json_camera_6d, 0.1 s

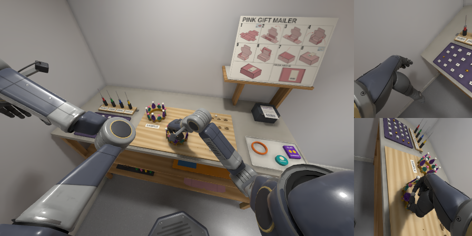R -9 100 621, 0 70 71, -67 -53 52, 3, tips 17 32 106, 18 59 108, 6 43 69, -10 41 62, -21 40 56. L -509 -4 441, 0 71 71, 89 32 -32, 96, tips 15 12 123, 21 -106 124, 4 -106 125, -13 -107 122, -28 -104 102. Base. Camera 590, 0 -70 -71
{"right": {"position": [-0.009, 0.100, 0.621], "rotation": [-0.741, 0.477, -0.472, -0.671, -0.528, 0.520], "gripper": 0.003, "thumb": [0.017, 0.032, 0.106], "index": [0.018, 0.059, 0.108], "middle": [0.006, 0.043, 0.069], "ring": [-0.010, 0.041, 0.062], "little": [-0.021, 0.040, 0.056]}, "left": {"position": [-0.509, -0.004, 0.441], "rotation": [0.449, -0.630, 0.633, 0.893, 0.320, -0.316], "gripper": 0.096, "thumb": [0.015, 0.012, 0.123], "index": [0.021, -0.106, 0.124], "middle": [0.004, -0.106, 0.125], "ring": [-0.013, -0.107, 0.122], "little": [-0.028, -0.104, 0.102]}, "base": [0.000, 0.000, 0.000]}

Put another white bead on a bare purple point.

{"right": {"position": [-0.008, 0.102, 0.623], "rotation": [-0.741, 0.477, -0.471, -0.671, -0.528, 0.520], "gripper": 0.001, "thumb": [0.017, 0.033, 0.106], "index": [0.018, 0.056, 0.107], "middle": [0.006, 0.043, 0.069], "ring": [-0.010, 0.041, 0.062], "little": [-0.021, 0.040, 0.056]}, "left": {"position": [-0.509, -0.004, 0.441], "rotation": [0.449, -0.630, 0.633, 0.893, 0.320, -0.315], "gripper": 0.096, "thumb": [0.015, 0.012, 0.123], "index": [0.021, -0.106, 0.124], "middle": [0.004, -0.106, 0.125], "ring": [-0.013, -0.107, 0.122], "little": [-0.028, -0.104, 0.102]}, "base": [0.000, 0.000, 0.000]}
